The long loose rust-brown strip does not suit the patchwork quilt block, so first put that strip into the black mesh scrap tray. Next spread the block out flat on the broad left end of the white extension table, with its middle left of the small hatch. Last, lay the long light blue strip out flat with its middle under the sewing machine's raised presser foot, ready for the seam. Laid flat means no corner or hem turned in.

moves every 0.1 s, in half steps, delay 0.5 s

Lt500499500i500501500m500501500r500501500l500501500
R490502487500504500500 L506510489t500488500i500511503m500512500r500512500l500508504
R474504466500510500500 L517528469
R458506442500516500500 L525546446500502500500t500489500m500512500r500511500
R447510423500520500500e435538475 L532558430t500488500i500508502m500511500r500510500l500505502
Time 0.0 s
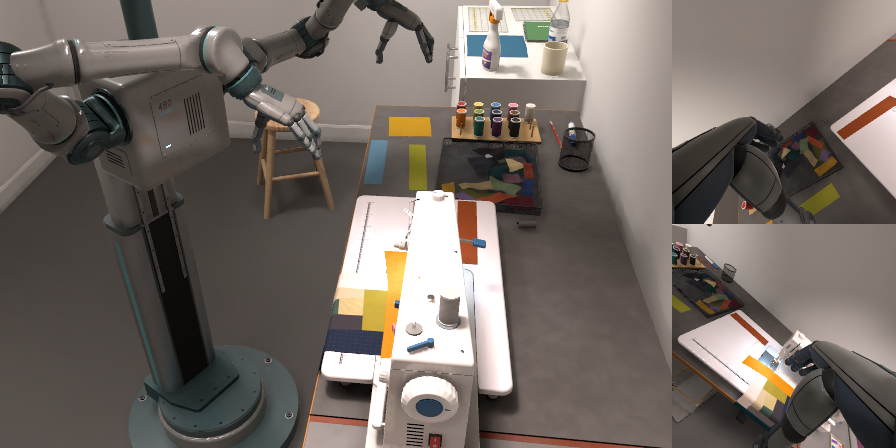C535 R474645515500600500599500489093t515490622i521603619m504605623r487605619l472601598e371591479 L536641611500600501400500510093t515510622i521397619m504395623r487394619l472398598e477649671

R440510416500522500500e432562464 L536566423500502500500t500489500i500518501m500512500r500511500l500506502
R440510416500524500500e436576462 L537568422t500490500m500512500r500511500
R440510416499524501500e439576471 L539570423499502499500t500493500m500512500r500511500l500504502
R438512414500524503500e440574481 L539570423t500495500i500509500m500512500r500511500l500503501
R438512414500524503500e443578486 L539568423497502500500t500495500i500505500m500512500r500512500l501504502
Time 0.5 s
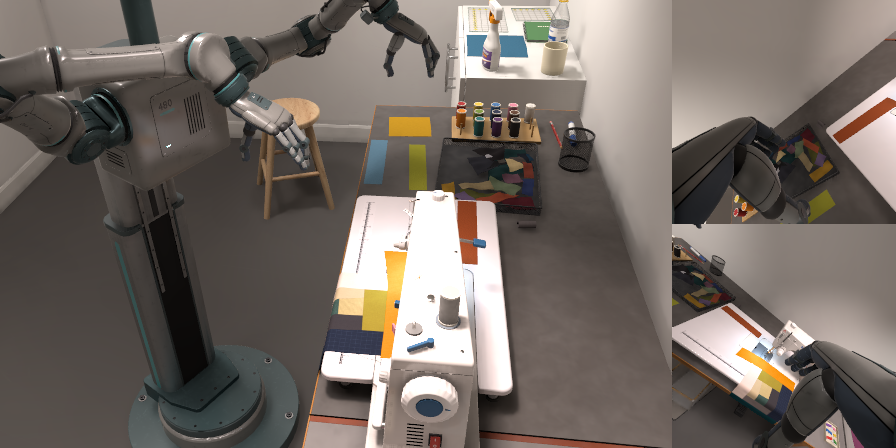C535 R467646506501600500598499481093t515490622i521603619m504605623r487605619l472601598e364594477 L541649602500600501401500511076t515498622i521407622m504408623r488407620l472406602e479647670

R438510414499524501500e448578493 L539568423t500494500i500505500m500506500r500506500l501508502
R440510413499524501500 L539570423499502499500t500493500i500505500m500505500r500506500
R440510413499524501500 L539570423499502499500t500492500l500509502
R438510414499524501500 L540570422499504499500t500492500l500509501
R438512414499524501500 L540568422t500495500l500509501
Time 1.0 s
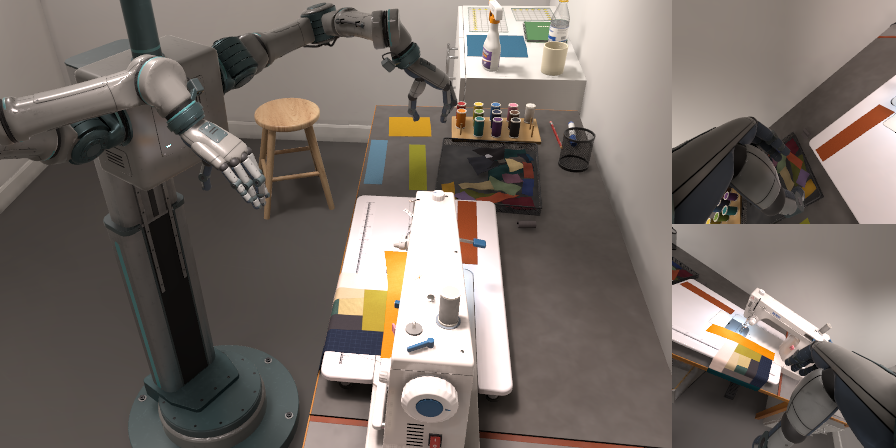C535 R451649484501600500592499460093t515490622i521603619m504605623r487605619l472601598e346613469 L551667582500600501401500512044t515485622i521427623m504426623r488424620l472413605e487637663

R438510414499524501500 L536574426499502499500t500498499i500501499l500507500e535498416
R438510414499524501500 L532582433t500498500i500500499e530514421
R438510414499524501500 L525584449i499500500
R438510414500524500500e480530517 L517580469i500499501
R446508424500520500500e487522513 L508564486
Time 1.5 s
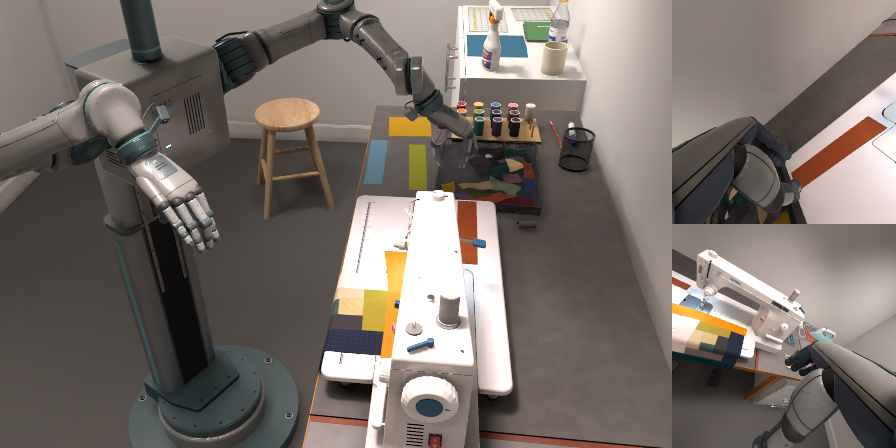C535 R434652461501600500580499440093t515490622i521603619m504605623r487605619l472601598e333633469 L561686561499600501401499516027t515475622i521433623m504433623r488432620l473425607e498627646

R454506438499518501500e492518509 L503542494
R473502462499512501500 L501522499499500501500
R489502483
hold
hold
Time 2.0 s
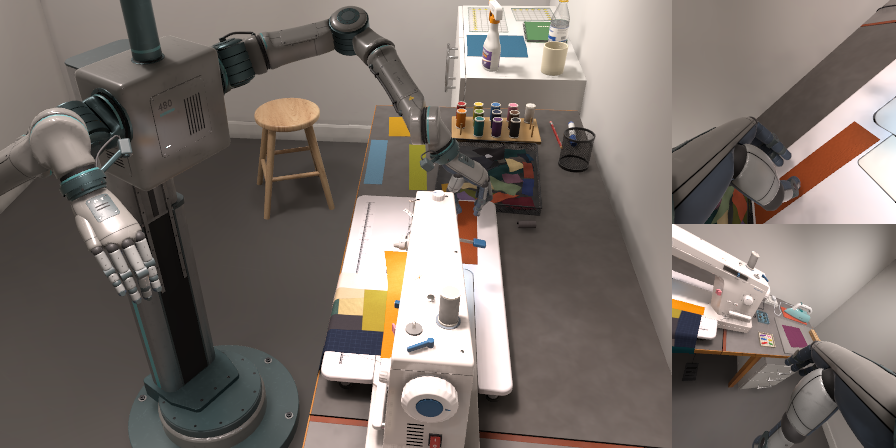C535 R417655437501600500565500424093t515490622i521603619m504605623r487605619l472601598e326647473 L568707547500600501401499517025t515472622i521432623m504433623r488432620l473431607e505629626

hold
hold
L499502499
L497508497
L497514497
L500516497
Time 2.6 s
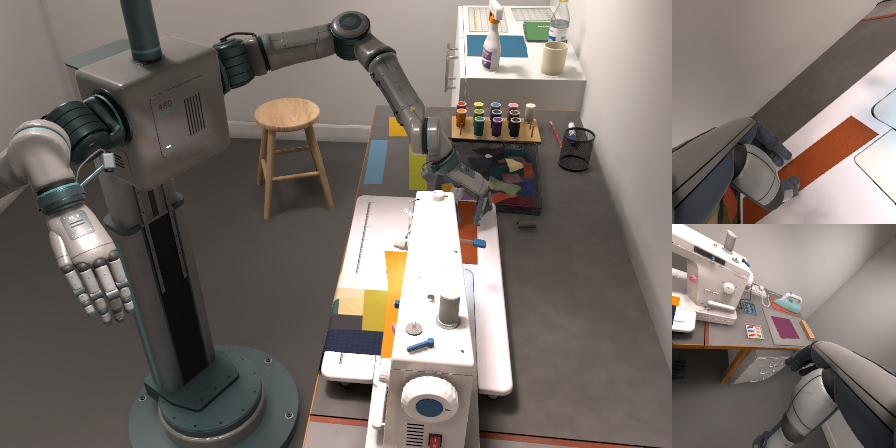C535 R412655431500600500560500420093t515490622i521603619m504605623r487605619l472601598e325650475 L568711547499600500401499516025t515472622i521432623m504433623r488432620l473431607e505632624

L500516497
L499512499
L500508500
L500508500
L500508500
Lm500499500
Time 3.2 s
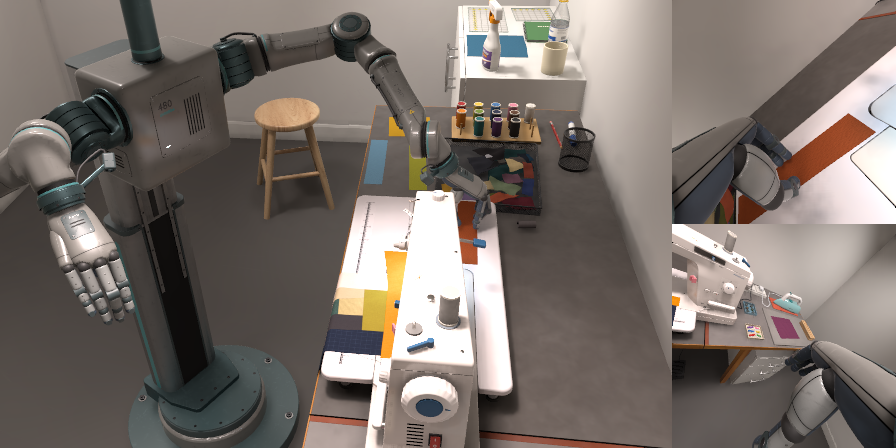C535 R412655431500600500560500420093t515490622i521603619m504605623r487605619l472601598e325650475 L568714546499600500401499516025t515472622i521432623m504433623r488432620l473431607e506632623

L499506501500500500500
Lt500500499
Lm500499500
Lt500495500i500509499m500504501r500506500l500506500
L500508500t500496500m500504500
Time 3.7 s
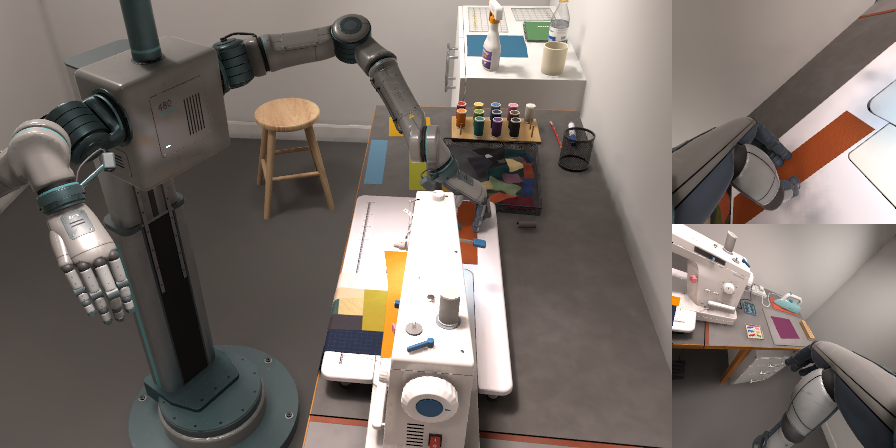C535 R412655431500600500560500420093t515490622i521603619m504605623r487605619l472601598e325650475 L568716546499600500401499516024t515472622i521432623m504434623r488432620l473431607e506633622

L500508500501500501500r500506500l500506500
Lt500496500i500505499m500505500r500507499
L500508503i500505499r500506500l500503500
Lt500496500i500505499r500506500
Lt500495500i500505499m500504501r500505500
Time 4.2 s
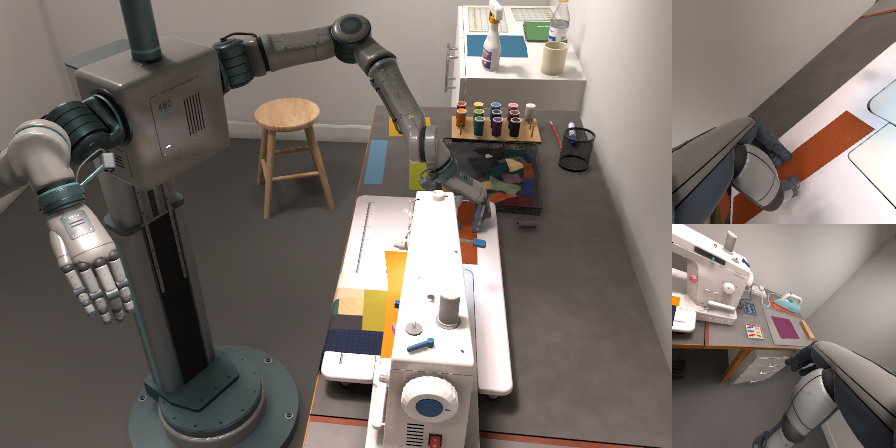C535 R412655431500600500560500420093t515490622i521603619m504605623r487605619l472601598e325650475 L568716546500600500401500516019t515470622i521436623m504435623r488434620l473433607e506633622

Lt500495500i500505499m500504500r500506500l500502500
Lt500495500i500504499m500504500r500506500l500502500
Lt500494500i500504499m500505500r500506500l500502500
Lt500494500i500503499l500502500
Lt500494499m500504500l500502500
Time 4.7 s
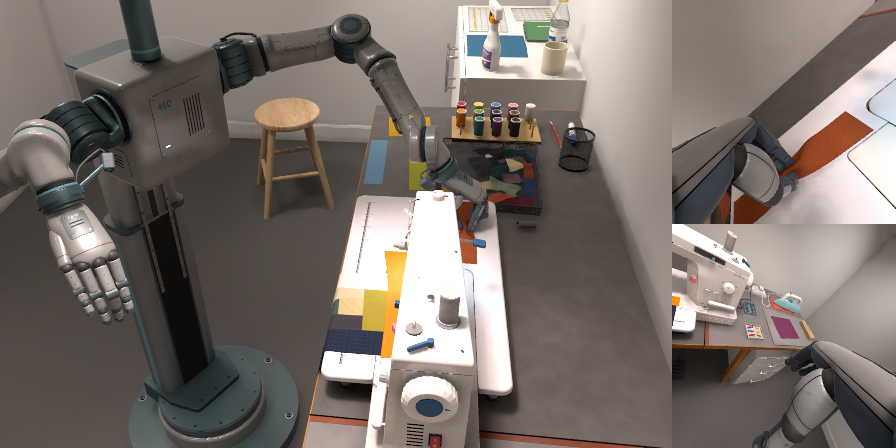C535 R412655431500600500560500420093t515490622i521603619m504605623r487605619l472601598e325650475 L568716546500600500401500517008t515466622i521445621m504441623r488444620l473439607e506633622

Lt500492499m500505500l500502500
Lt500492499l500497500
L503506503
L503488506t501492497i499503499m500502499l500498500
L504464510t501487495i499506498m500504498l500498500
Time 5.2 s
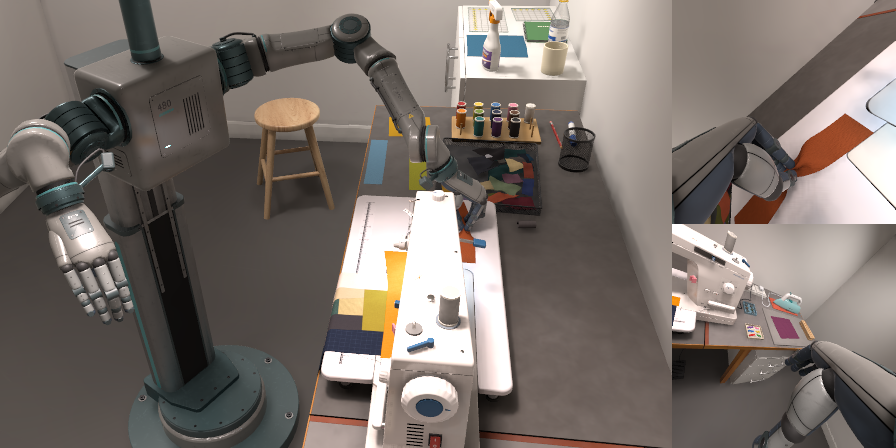C535 R412655431500600500560500420093t515490622i521603619m504605623r487605619l472601598e325650475 L567715546499600500401499517000t515462623i521449620m504448623r487452620l473442607e506633622

L507436521500498500500t502483492i499508496m501505497l500498500
L510428538500496500500t502482493i499508497
L515432554500492500500
L516446561500490500500l500498500e486496551
L516458555500492500500
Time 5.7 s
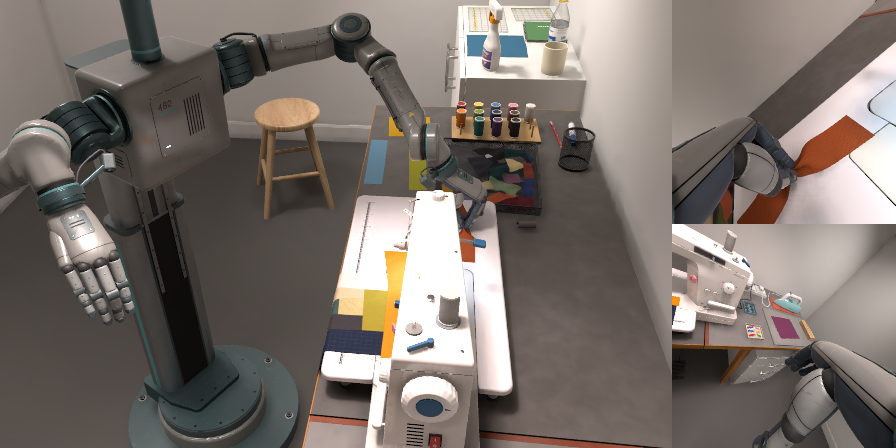C535 R412656430500600500560500420093t515490622i521603619m504605623r487605619l472601598e325650475 L568714547499600501401499516000t515461624i521449620m504450624r487452620l473440607e506632623

L513470541500494500500l500498500
L506484520500496500500
hold
Ll500499500
L501502501
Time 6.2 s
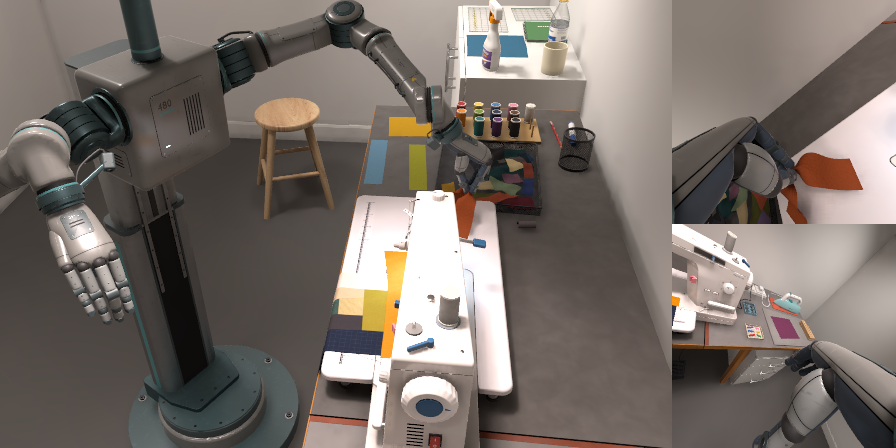C535 R412655431500600500560500420093t515490622i521603619m504605623r487605619l472601598e325650475 L571697559499600500401499510000t515461624i521449620m505450624r487452620l473437607e503628634

hold
Ll500499500
hold
hold
Ll500499500
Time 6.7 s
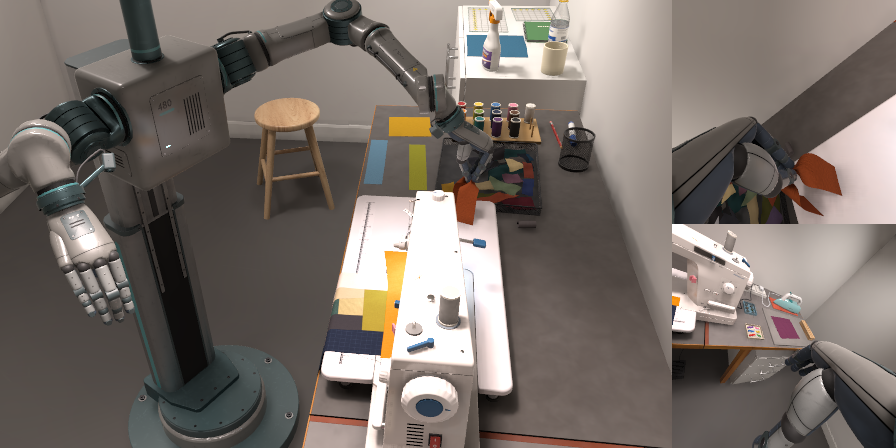C535 R412656430500600500560500420093t515490622i521603619m504605623r487605619l472601598e325650475 L572694563499600500400499508000t515461624i521449620m505450624r487452620l473435607e501628638

hold
hold
hold
hold
hold
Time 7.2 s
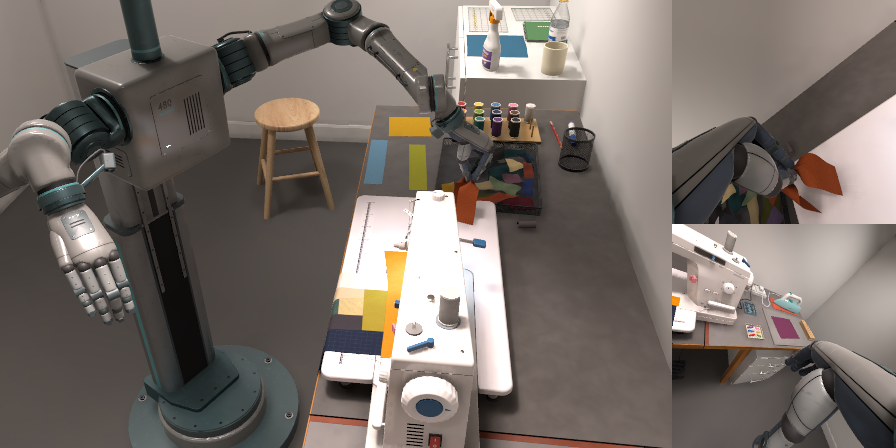C535 R412655431500600500560500420093t515490622i521603619m504605623r487605619l472601598e325650475 L573694563499600500400499508000t515461624i521449620m505450624r487452620l473434607e501628638

L507500524500492500500
L515500554500484500500
L522502580500478500500
L528502595500472500500
L529504602500470500500
L529502602500470500500
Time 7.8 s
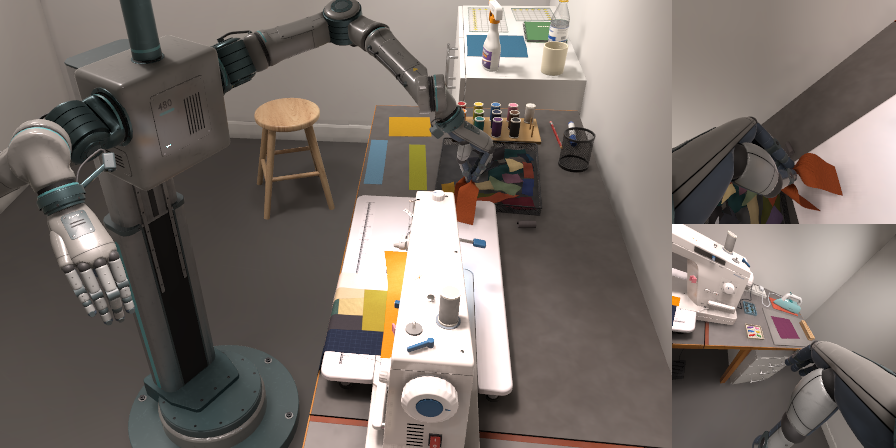C535 R412655431500600500560500420093t515490622i521603619m504605623r487605619l472601598e325650475 L573694563499600500400499508000t515461624i521449620m505450624r487452620l473433607e501628638

L528502600501470501500e483522534
L528504597503470500500
L528510595503468500500
L528514589500466500500
L525530583500476500500
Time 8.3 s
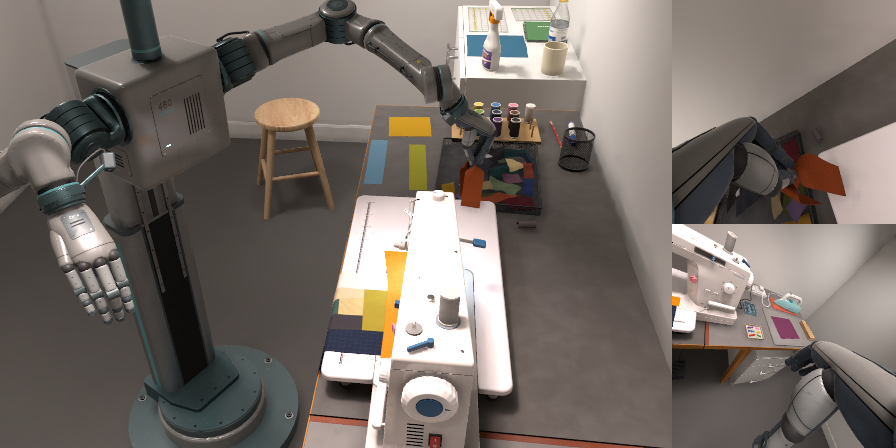C535 R412655431500600500560500420093t515490622i521603619m504605623r487605619l472601598e325650475 L579694584500600500401500487000t515461624i521449620m505450624r487452620l473433607e497630647

L522548580501488499500
L520566573
L519580563
L516582555
L513578547
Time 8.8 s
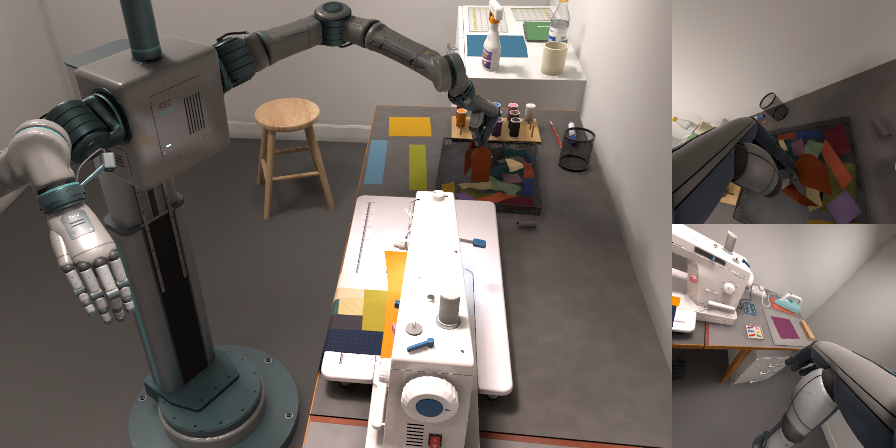C535 R412655431500600500560500420093t515490622i521603619m504605623r487605619l472601598e325650475 L586696610499600500409499458000t515461624i521449620m505450624r487452620l473433607e494634653

L509562534
L506540523
L503520511
hold
hold
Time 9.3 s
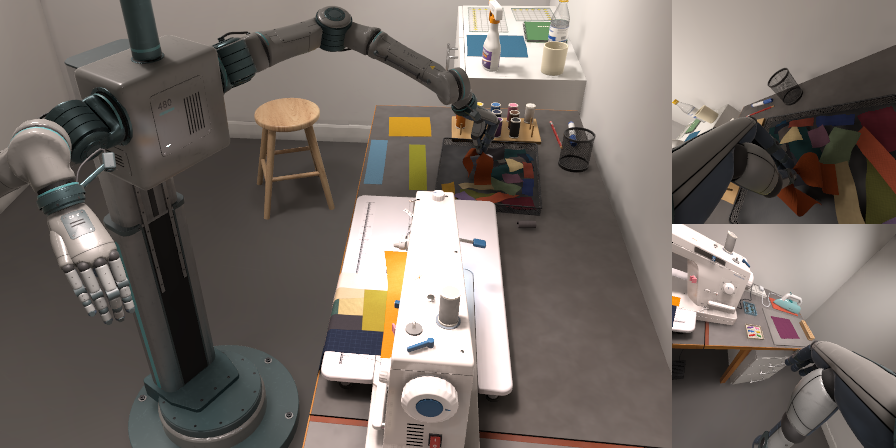C535 R412655431500600500560500420093t515490622i521603619m504605623r487605619l472601598e325650475 L591714629499600500412500453000t515461624i521449620m505450624r487452620l473433607e494638654

L500498500
Lt502484493m500505498
Lt501495497i501497501m499494501r499492502l499494500
Lt500517500i501481504m499479502r498468503l499486499
Lt500530500i501467504m500461500r498459501l499480497
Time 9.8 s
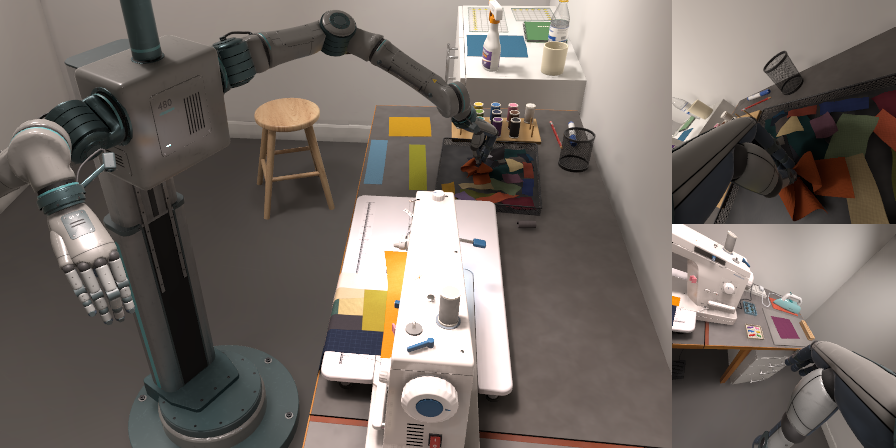C535 R412655431500600500560500420093t515490622i521603619m504605623r487605619l472601598e325650475 L593724635500600500411500454000t515461624i521449620m505450623r487452620l473433607e496640652

Lt500536500i499465501m500470499r500465498l501486498
Lt500524499i499477499r502483497l500488497
Lm500492498r502495498
Lt501502499l500496499
hold
Lt500499499
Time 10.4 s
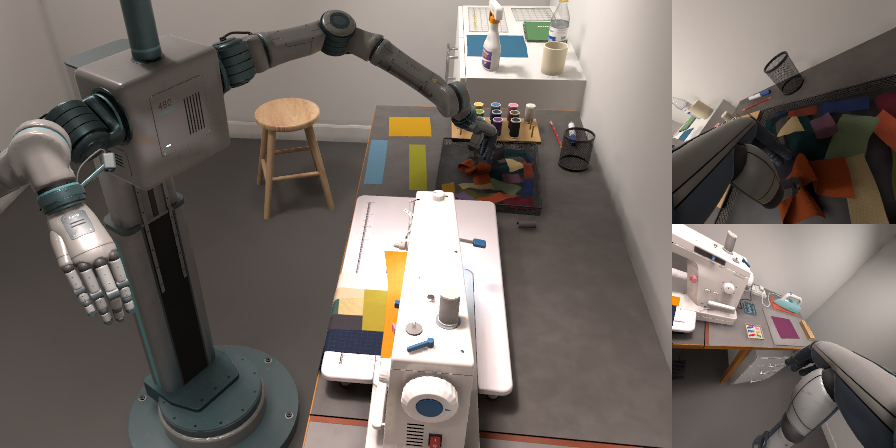C535 R412655431500600500560500420093t515490622i521603619m504605623r487605619l472601598e325650475 L593724635500600501411500454039t515479624i522427624m504423625r485420623l472418606e496640652

hold
Lt499500500
hold
hold
L499496499
L496474493
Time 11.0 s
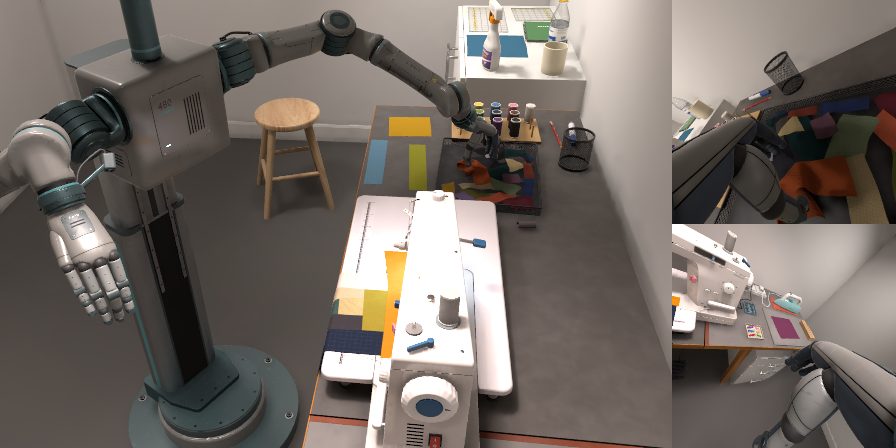C535 R412655431500600500560500420093t515490622i521603619m504605623r487605619l472601598e325650475 L593724635500600501411500454069t515494622i521410622m504410623r487410620l472409604e496640652

L489450483
L473432465
L460426449
L451444438499506501500
L447468431500514503500
L440486424501518501500
L434492419500518500500
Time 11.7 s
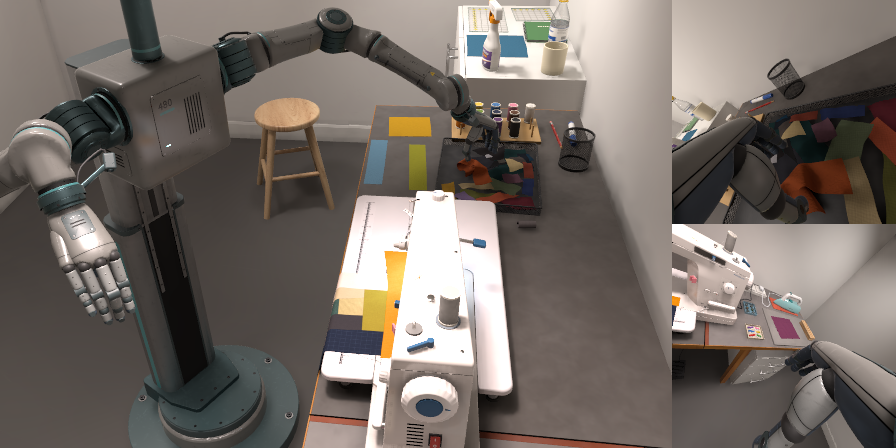C535 R412655431500600500560500420093t515490622i521603619m504605623r487605619l472601598e325650475 L591716632500600500411500454070t515495622i521410622m504410623r487410620l472409604e494639655

L431496419499516501500
L431498416500516503500
L430498414500516503500
L431498416500516503500e513494487
L431498416499516501500e515492481
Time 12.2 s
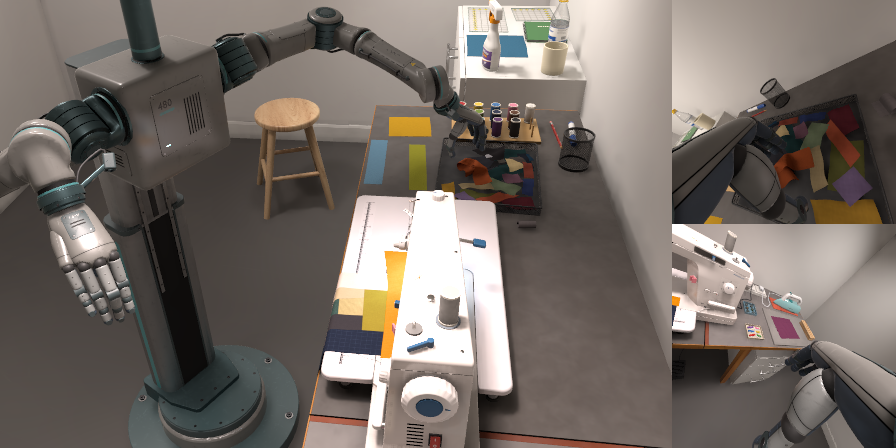C535 R412655431500600500560500420093t515490622i521603619m504605623r487605619l472601598e325650475 L576705614500600501407500463070t515495622i521410622m504410623r487410620l472409604e488640661

L431498416499516501500e520486474
L431496416500516500500
L430496414501516501500
L431496416500516503500
L431496416499516501500
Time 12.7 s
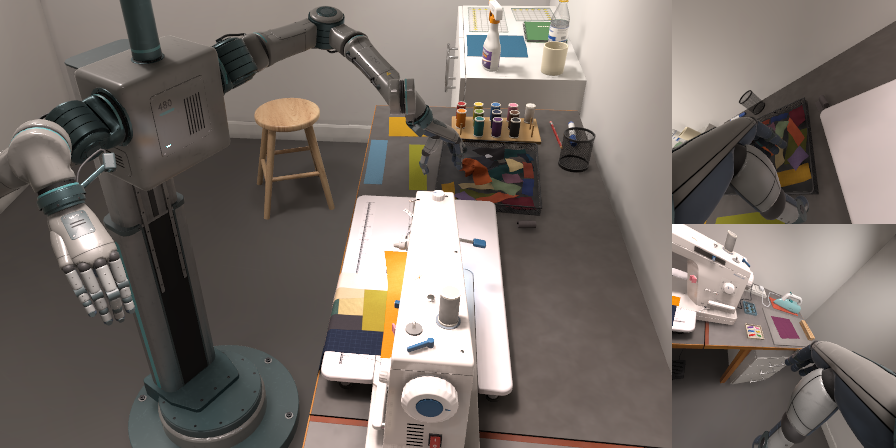C535 R412656431500600500560500420093t515490622i521603619m504605623r487605619l472601598e325650475 L558705591499600500403499477070t515495622i521410622m504410623r487410620l472409604e489639660

L431498416499516501500e528474438
L430498414500516503500e528476429
L434496416500516500500
L436496414500518500500
L438498411499516501500
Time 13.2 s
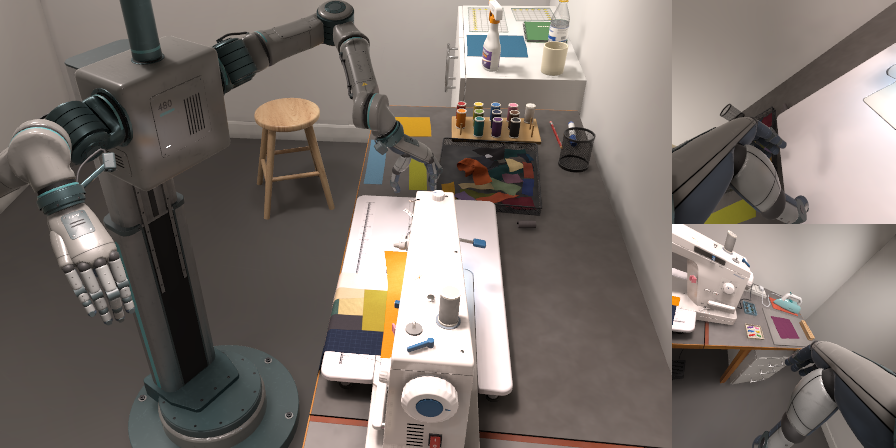C535 R412655430500600500560500420093t515490622i521603619m504605623r487605619l472601598e325650475 L539704568499600500400499491070t515495622i521410622m504410623r487410620l472409604e496633650

L445500407499512501500e512484405
L457504401e508492395
L471508396500504500500e499496390
L481510391500502500500e492502391
L486512391e485510395
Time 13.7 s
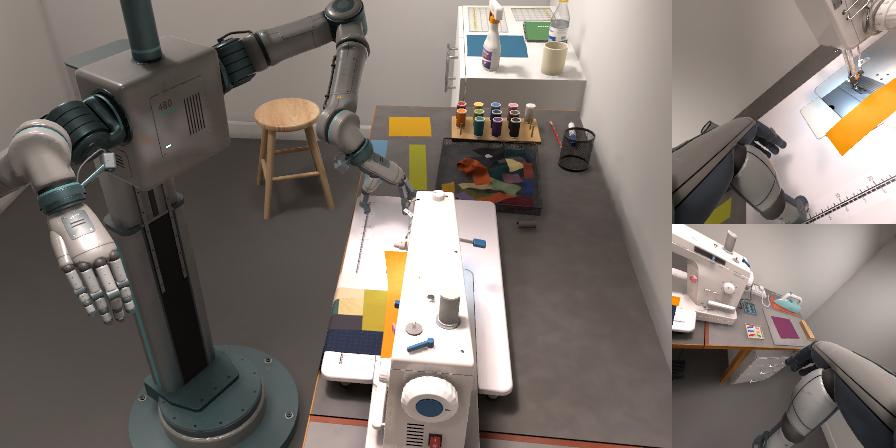C535 R412655431500600500560500420093t515490622i521603619m504605623r487605619l472601598e325650475 L521703544499600501400499507070t515495622i521410622m504410623r487410620l472409604e503625631

L489516394e479520398
L492520397e474528404
L496528404e472536417
L501534419e473540431
L505532446
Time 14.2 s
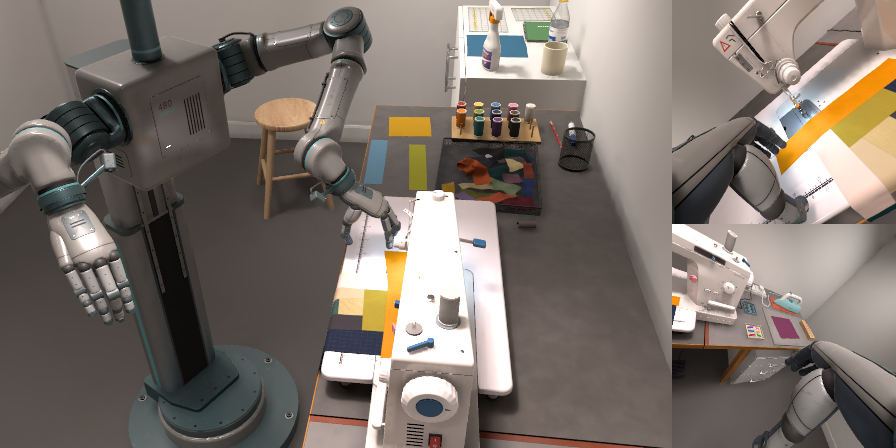C535 R412655430500600500560500420093t515490622i521603619m504605623r487605619l472601598e325650475 L512705516498600501401498511070t515495622i521410622m504410623r487410620l472409604e503622602

L507526470
L507514490
hold
hold
L500500500
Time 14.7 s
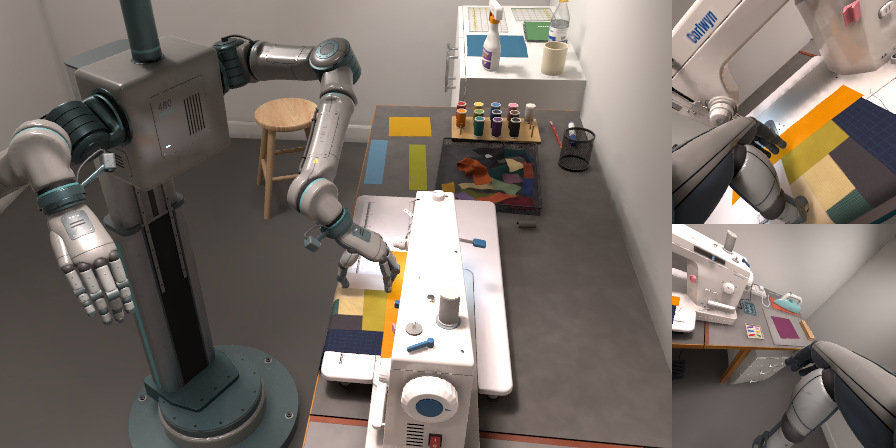C535 R412656430500600500560500420093t515490622i521603619m504605623r487605619l472601598e325650475 L510712491498600501401498511070t515495622i521410622m504410623r487410620l472409604e496630577

L500502500
L499510496
L497520494
L499522496
L497522503
L502520518t501500500
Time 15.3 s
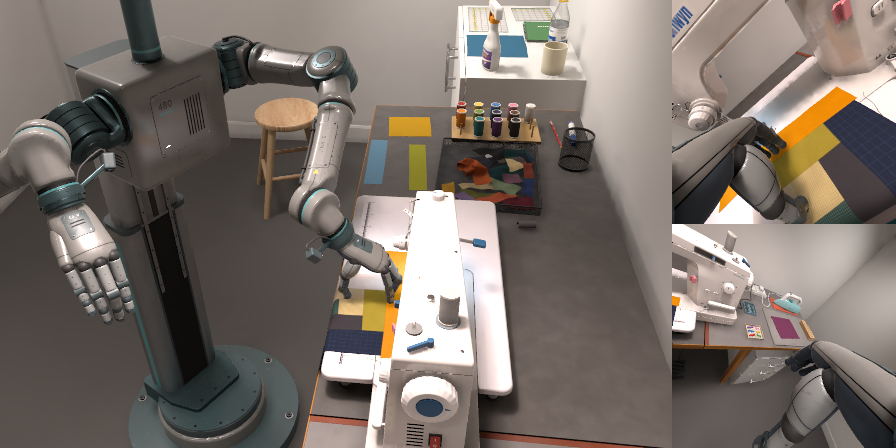C535 R412655431500600500560500420093t515490622i521603619m504605623r487605619l472601598e325650475 L510714489498600501401498512070t515495622i521410622m504410623r487410620l472409604e494633573

L506518540t501501500m501500501
L509516562
L511516578t498501500
L512514585500502503500
R503500500 L511514583m499501501
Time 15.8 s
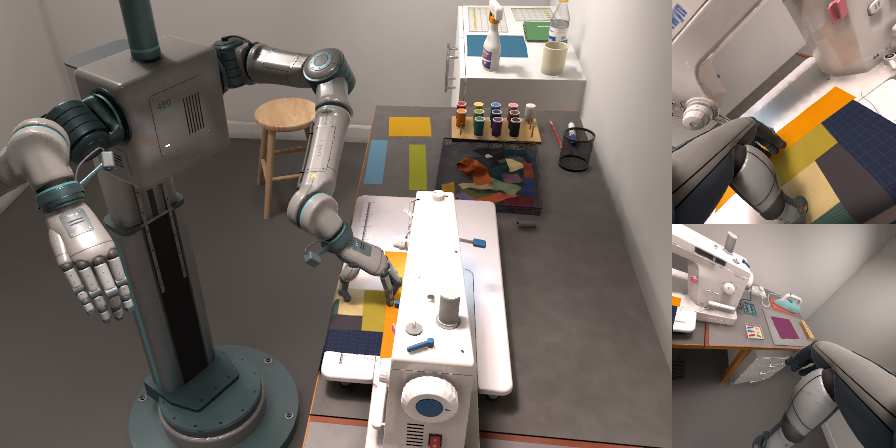C535 R412655431500600500560500420093t515490622i521603619m504605623r487605619l472601598e325650475 L510716488500600500401500511070t514494622i521410622m503410622r487410620l472409604e494634572

L512514582t497500500m498501501
L512514582
L511514583503500503500m498500501
L511514583
L512514582
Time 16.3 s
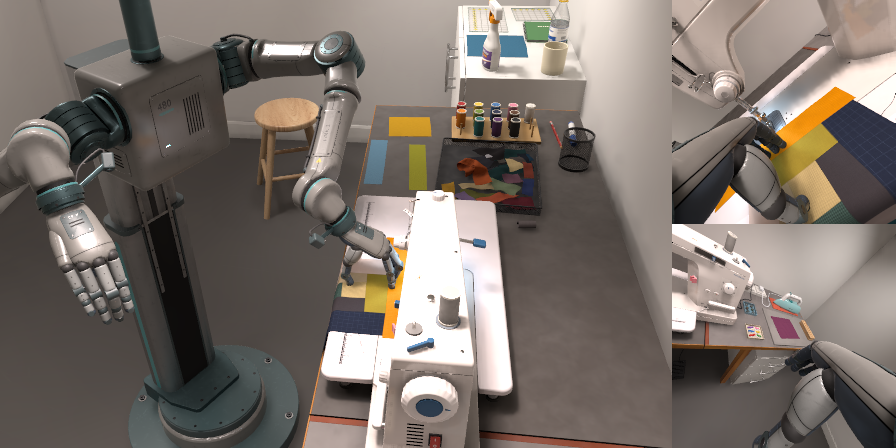C535 R412655431500600500560500420093t515490622i521603619m504605623r487605619l472601598e325650475 L512716503500600499401500513070t516495622i521410622m505410622r487410620l472409604e500629584

L516514580501502504500
L526514576
L539514569m498500501
L556514555504500504500
L567516538501502504500
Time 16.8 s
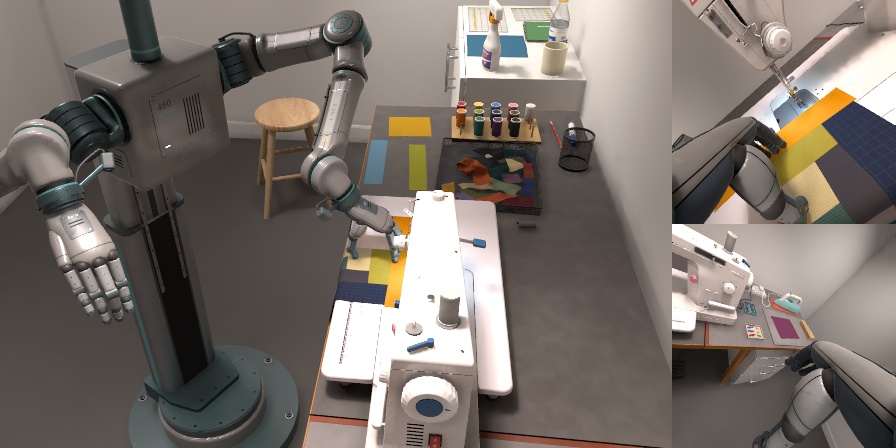C535 R412655431500600500560500420093t515490622i521603619m504605623r487605619l472601598e325650475 L515716523500600499401500513070t515495622i521410622m504410623r487410620l472409604e504624602

L575516521501502504500t500500501
L578516509t501500500m499495501
L579516502501500504500m500493501
L578516501m500492501
L571516502500502503500t501499500m500491501
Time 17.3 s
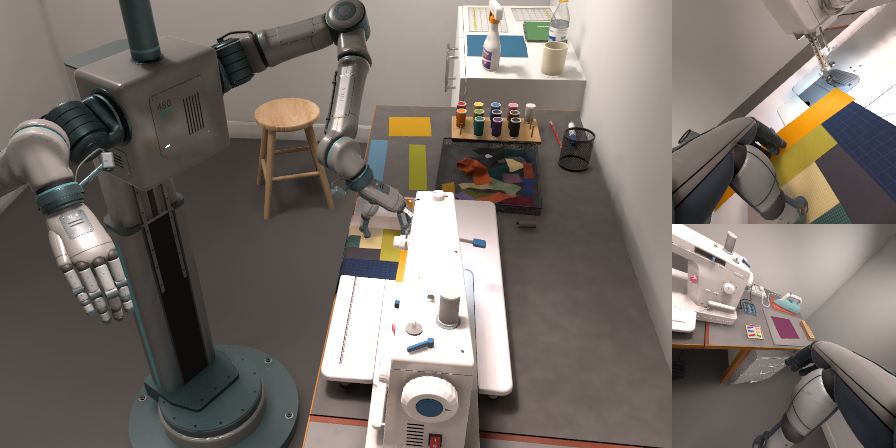C535 R412655431500600500560500420093t515490622i521603619m504605623r487605619l472601598e325650475 L524716541500600500401500515069t514495622i521410622m504412623r487410620l472409604e504624621

L562516502m500490501
L547516501m500491501
L533516501m501492500
L517516503
hold
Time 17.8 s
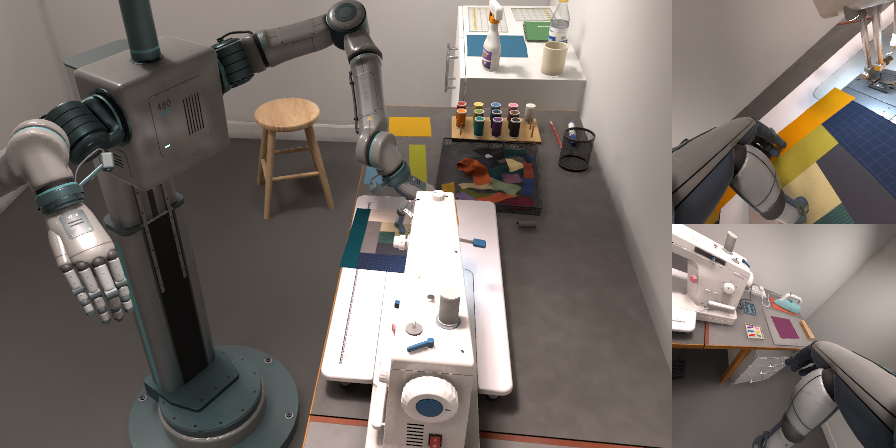C535 R412655431500600500560500420093t515490622i521603619m504605623r487605619l472601598e325650475 L544716543500600500401500516068t514496622i521410622m503415623r487410620l472409604e504625622

hold
hold
Lm500496500
L503512503501500504500t500494500i500510500m500503500r500504500l500505502
L503496503t500488500i500516500m500511500r500510500l500511503
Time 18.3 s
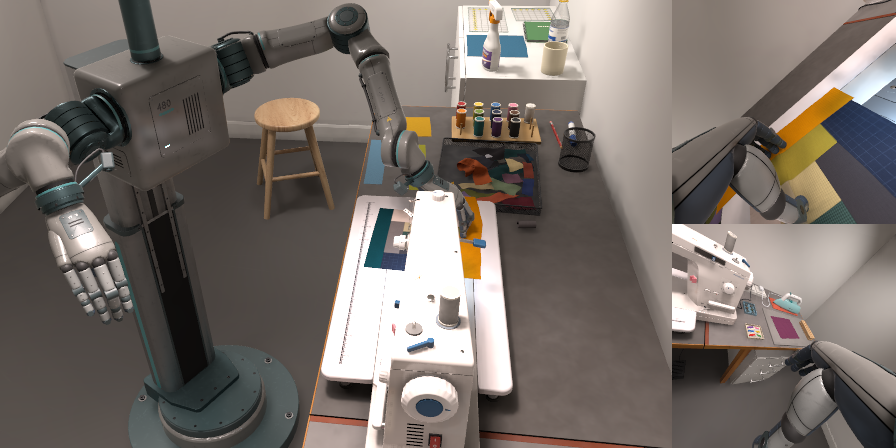C535 R412655431500600500560500420093t515490622i521603619m504605623r487605619l472601598e325650475 L555716542500600500402500517071t515495622i521410622m504408623r487410620l472409604e505626620

L500480506500500506500i500516500m500512500r500510500
L497468523500494503500t500492500i500514500m500512500r500510499l500510502
L492466540500484500500t500496500i500504500m500512500r500512499l500508501
L486476554500476500500t500497500i500503500m500512500r500512500l500510501
L484490557501472501500t500496500i500502500m500510500r500505500e492498540
L486498551501468501500t500493500m500505500r500504500
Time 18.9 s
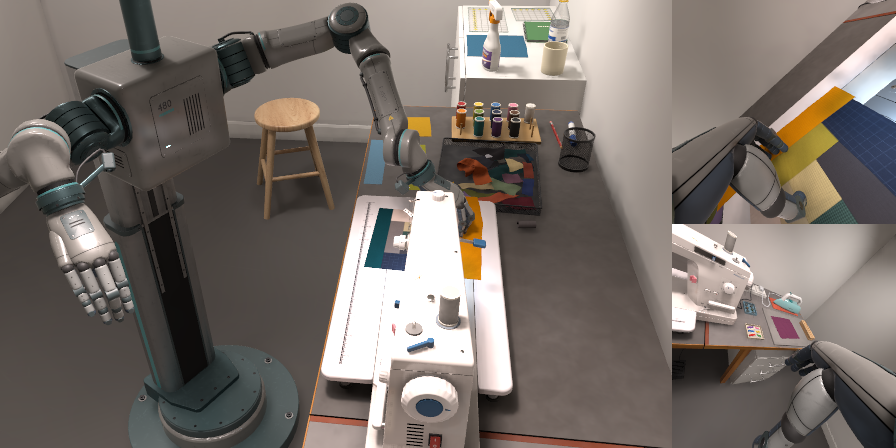C535 R412656431500600500560500420093t515490622i521603619m504605623r487605619l472601598e325650475 L555715543498600501402498517055t515488622i521422623m504413623r487416620l472416606e505626620

L488500544501464501500t500492500m500503500
L481500554503462500500t500497499m500502500
L474500570503464500500t500496500i500501500m500501500
L472500579501464499500t500496499m500501500
L472500582500462500500t500498500m500499500e482510552
